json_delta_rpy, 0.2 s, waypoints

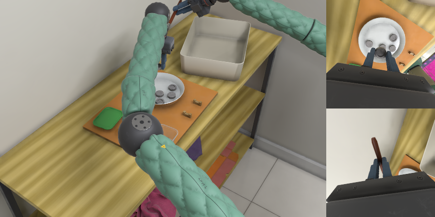R 1071 -296 260, 73 44 -52, -34 -44 -83, 11. L 966 -106 140, 0 0 -100, -87 -50 0, 32. Camera 72 632 972, 56 -48 -67, -65 -76 0

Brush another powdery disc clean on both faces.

{"right": {"position": {"x": -41.3, "y": 72.1, "z": -0.1}, "rotation": {"roll": 0.0, "pitch": 0.0, "yaw": 0.1}, "grip": 0.00}, "left": {"position": {"x": -18.6, "y": 48.3, "z": 66.4}, "rotation": {"roll": 0.4, "pitch": 0.2, "yaw": 0.9}, "grip": 0.24}}
